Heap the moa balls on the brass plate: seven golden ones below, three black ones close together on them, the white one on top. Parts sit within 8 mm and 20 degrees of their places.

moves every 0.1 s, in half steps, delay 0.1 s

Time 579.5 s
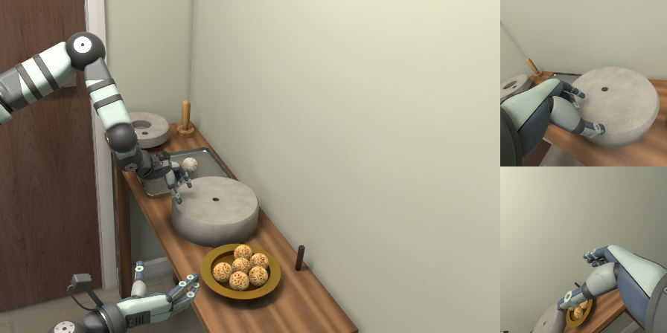C532 R477672434523495597597504478081t513490603i518589604m503590605r489590602e401632365 L473715563553584488474503403041t512498605i512425606m505464562r492466555e411626570

L455504604502488501500
L457506604501490502500
L459510605501490502500
L459512605502490501500
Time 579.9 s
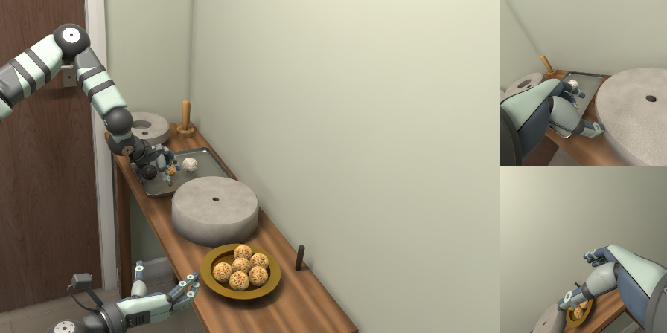C532 R477672435523495597597504478081t513490603i518589604m503590605r489590602e401632365 L464716585553585493482503402041t512498605i512425606m505464562r492466555e398627585

L459514603502490501500
L461516603502490501500
L464522602502492501500
L468526595502494501500e437538539
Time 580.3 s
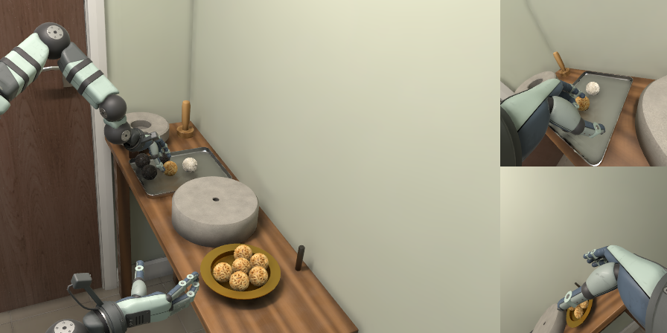C532 R477672435523495597597504478081t513490603i518589604m503590605r489590602e401632365 L457720606553585498488504401041t512498605i512425606m505464562r492466555e383633596

L473528582502494501500
L482530566
L493526540
L499524520
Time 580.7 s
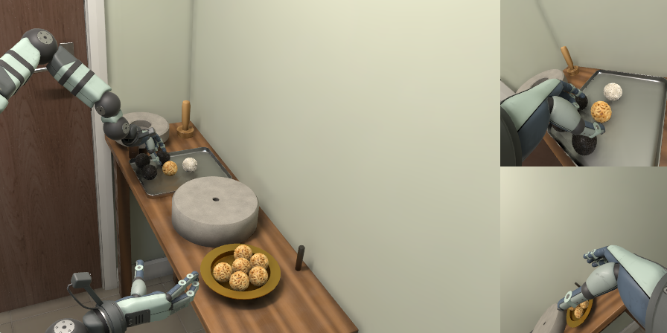C532 R477672435523495597597504477081t513490603i518589604m503590605r489590602e402632365 L453726620553585499491505401041t512498605i512425606m505464562r492466555e376639601

L500512506
L499502502
hold
L498498499500498500500
hold
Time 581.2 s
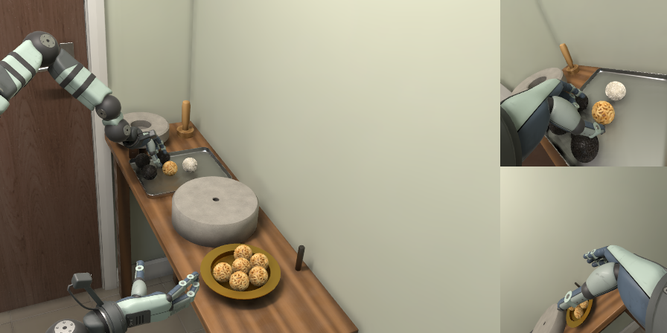C532 R477672435523495597597504477081t513490603i518589604m503590605r489590602e402632365 L453728621553585500491505401041t512498605i512425606m505464562r492466555e377640601

hold
hold
hold
L497498497
L499498496
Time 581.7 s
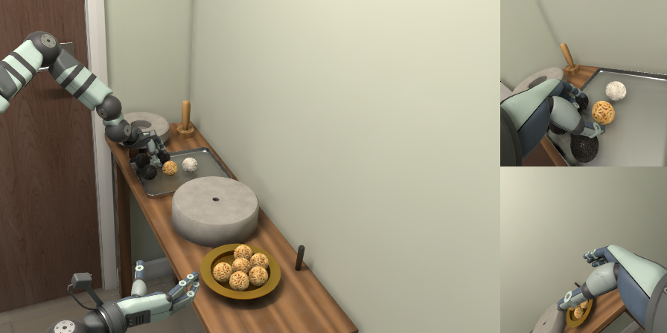C532 R477672435523495597597504477081t513490603i518589604m503590605r489590602e402632365 L453728621553585500492505400041t512498605i512425606m505464562r492466555e377640600

L499498498
hold
hold
hold
L508514500t500498500i500502500
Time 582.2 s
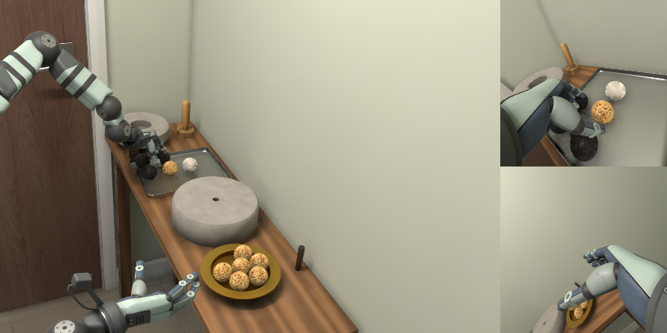C532 R477672435523495597597504477081t513490603i518589604m503590605r489590602e402632365 L453728621553585500492505400041t512498605i512425606m505464562r492466555e378640600

L520528503501502498500t500497500i500504500
L522532502t500497500
L516526500t500497500i500504500
L509516498t500497500i500504500
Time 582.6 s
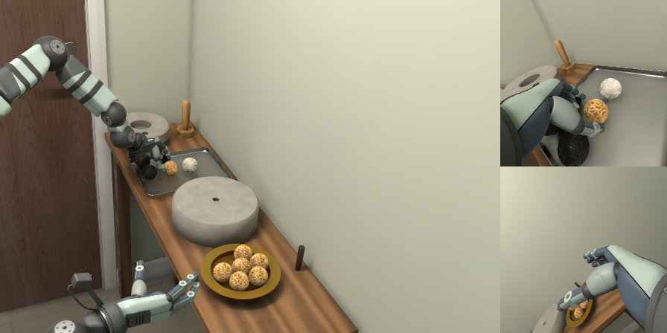C532 R477672435523495597597504477081t513490603i518589604m503590605r489590602e402632365 L458735622553585500491506401036t513494605i513429606m505464562r492466555e384642599

L504508499i500504500
Lt500497500i500504500
L500500500t500497500i500505500
Lt500497500i500505500
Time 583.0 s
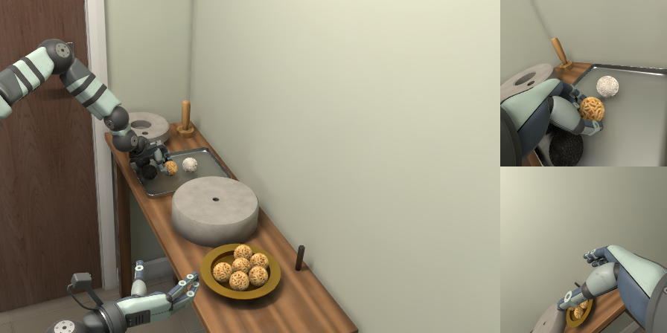C532 R477672435523495597597504477081t513490603i518589604m503590605r489590602e402632365 L459736622553585500491505401031t512491605i513433606m505464562r492466555e386643598

Lt500496500i500505500
Lt500499500i500502500
Lt501495499i501506499m500500499r500500499
Lm500500497r500500497
Lt501493500i501507499
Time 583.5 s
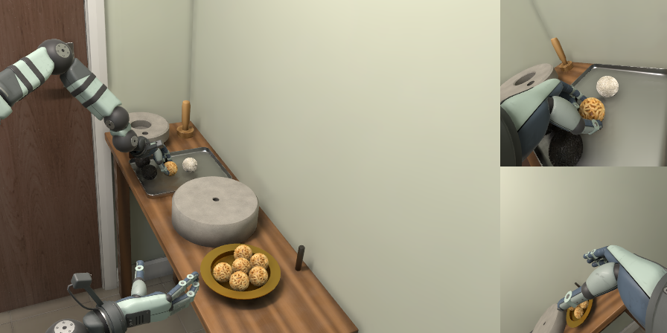C532 R477672435523495597597504477081t513490603i518589604m503590605r489590602e402632365 L459736622553585500491505401028t513490604i513436605m505464561r492466554e386643598

L496496499t500493500m500500497
L499482498m500500497r500500498
L500466492r500500498
L508448479500502500500m500500498r500500498
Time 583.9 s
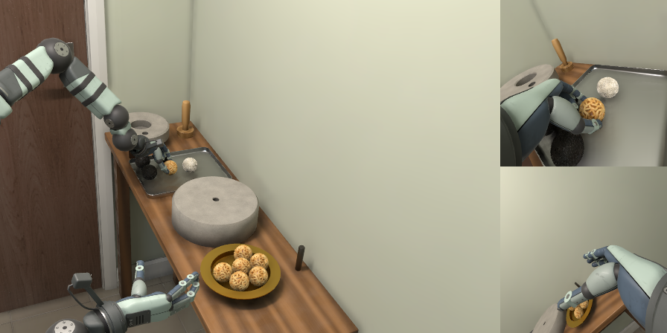C532 R477672435523495597597504477081t513490603i518589604m503590605r489590602e402632365 L459733621553585500491505401027t513490605i513437605m505463558r492466552e385641598

L512438464500504500500
L524432444500508500500
L531432426498510499500i500506499m500499499r500499499
L536440413499512498500
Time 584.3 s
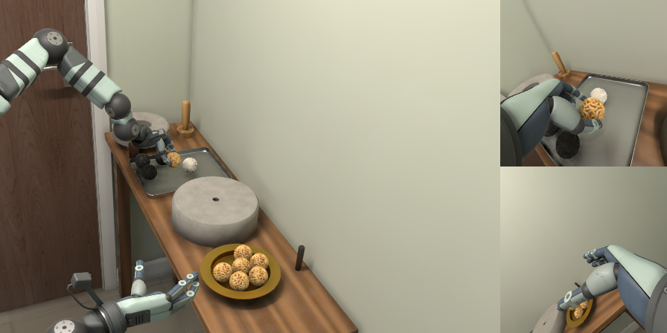C532 R477672435523495597597504477081t513490603i518589604m503590605r489590602e402632365 L463719610553585496486505401027t512490605i513437605m505463556r492466550e385634596

L538450407499514498500
L539460403498514499500e545472465
L542464401498516499500
L542472400498516499500
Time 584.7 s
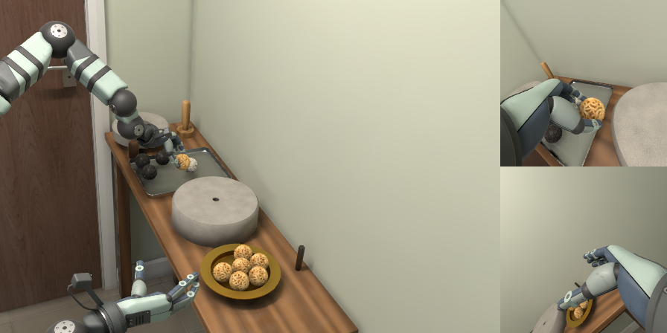C532 R477672435523495597597504477081t513490603i518589604m503590605r489590602e402632365 L472710590553584490476504403028t512490605i512437605m505463556r492465550e393627589

L542478400497516497500
L543484396497518497500
L543488398496518499500
L543494398496516499500
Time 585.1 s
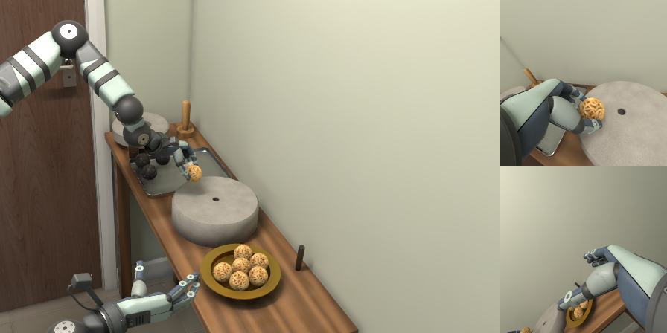C532 R477672435523495597597504477081t513490603i518589604m503590605r489590602e402632365 L481707568552583482464502407028t512490605i512437605m505463556r492465550e404624578

L543498398497516497500
L543506398499516498500
L542512400499516498500
L542520401498516499500e547528440
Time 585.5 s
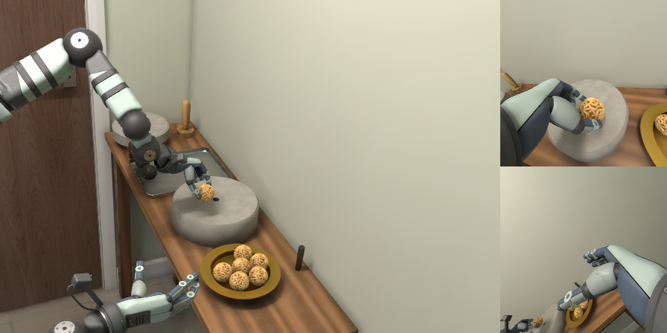C532 R477672434523495597597504477081t513490603i518589604m503590605r489590602e402632365 L491708546551582475453502412028t512490605i512437605m505463556r492465550e415624564

L541528403496514499500
L539538409496512499500
L536544414499512498500
L528546429499510498500
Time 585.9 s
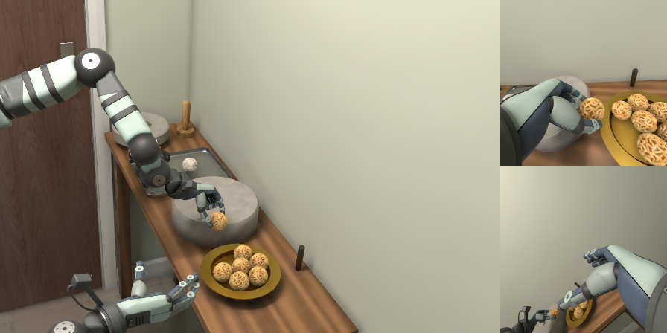C532 R477672434523495597597504477081t513490603i518589604m503590605r489590602e401632365 L499716526549582469445500416028t512490605i512437605m505463556r492465550e424632551

L521546446
L514538464498504499500
L508528477
L503514490
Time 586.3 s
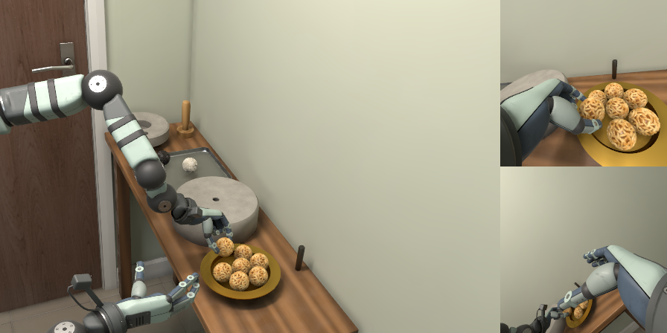C532 R477672434523495597597504477081t513490603i518589604m503590605r489590602e401632365 L503725517548581466442500418028t512490605i512437605m505463556r492465550e428640544

hold
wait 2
L499498502
L499500502
L499510504
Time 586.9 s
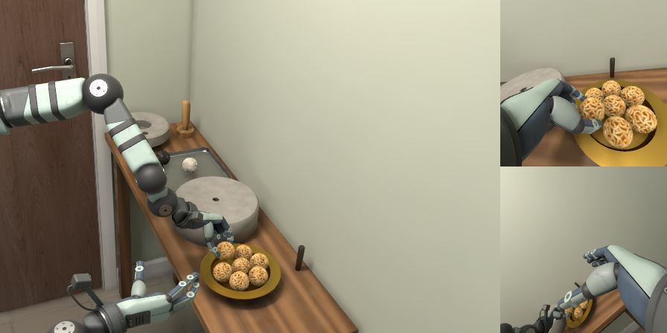C532 R477672434523495597597504477081t513490603i518589604m503590605r489590602e401632365 L504725517548581466442500418028t512490605i512437605m505463556r492465550e428640543

L498520506501498498500
L499524504
L498520501
L498512501
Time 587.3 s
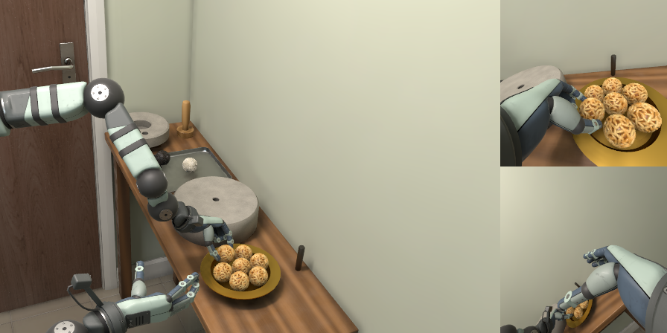C532 R477672434523495597597504477081t513490603i518589604m503590605r489590602e401632365 L504729517549581467443500418028t512490605i512437605m505463556r492465550e429644542

L498506501
hold
hold
hold
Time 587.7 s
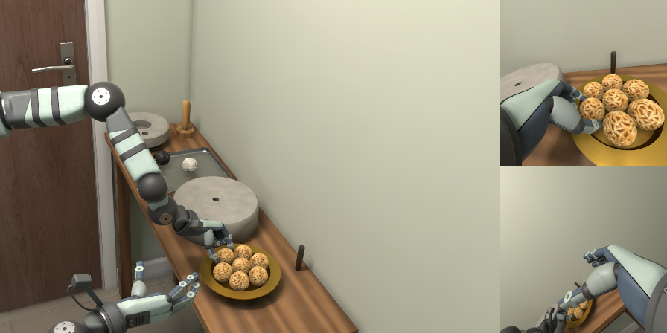C532 R477672434523495597597504477081t513490603i518589604m503590605r489590602e401632365 L504731517549581467443501418028t512490605i512437605m505463556r492465550e429645542

hold
L497498503
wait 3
L497500503t500497500i500503500
L497502503t501500500i500501500
L498504501t500501500i500499500
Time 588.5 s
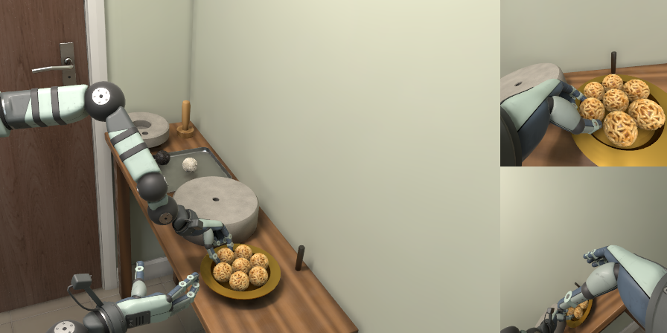C532 R477672434523495597597504477081t513490603i518589604m503590605r489590602e401632365 L504731518549581467443501418028t512490605i512436605m505463556r492465550e429645543

hold
L498502501t500501500i500499500
Lt500501500i500499500
L497498503t500505500i500495500
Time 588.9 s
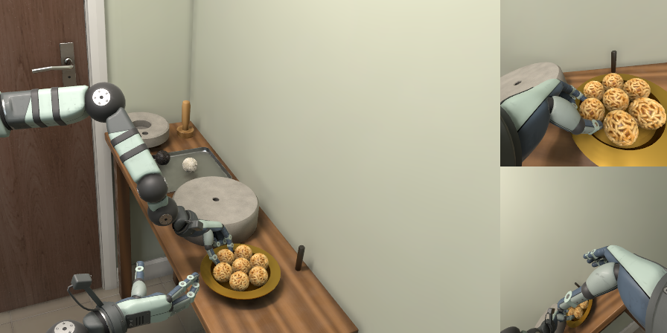C532 R477672434523495597597504477081t513490603i518589604m503590605r489590602e401632365 L504732517549581467443501418030t513492605i512435605m505463556r492465550e429645542

L497494503t500508500i500490500m500501503r500501503
L493484504i500490500m500501504r500501504
L488470507t500504500m500500505r500501504
L484452512t500500499m500500504r500500503
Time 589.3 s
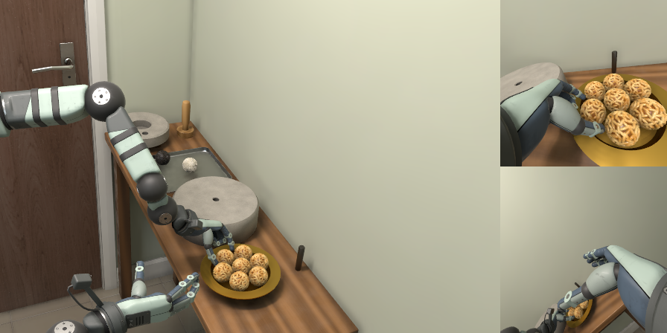C532 R477672434523495597597504477081t513490603i518589604m503590605r489590602e401632365 L503729518549581467443501418042t513499605i512425605m505463559r492466553e428642544

L478438521500498500500t500498500
L466432542500494500500
L453436564499492502500r500500501
L443448580501490502500
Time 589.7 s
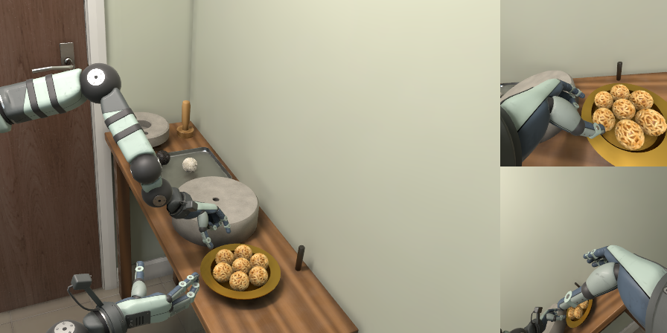C532 R477672434523495597597504478081t513490603i518589604m503590605r489590602e401632365 L498717524550581468445501416041t513497605i512424605m505463562r492466555e423631552

L438464589501488502500
L435480594501486502500
L434490596499484502500
L434496596499482502500e454494570
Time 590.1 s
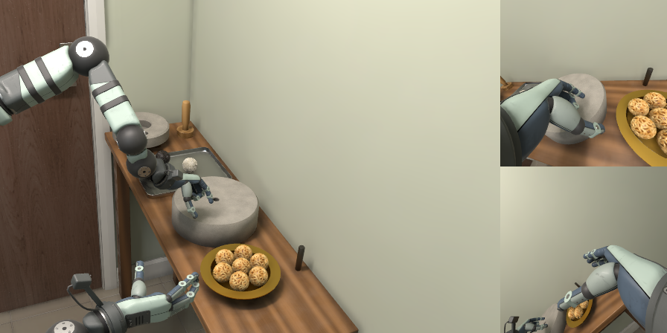C532 R477672434523495597597504478081t513490603i518589604m503590605r489590602e401632365 L485711543551582473453500412041t513497605i512424605m505463562r492466555e414624566

L434500596501482502500
L436506597501482502500
L436510598501482502500
L436512597501482502500
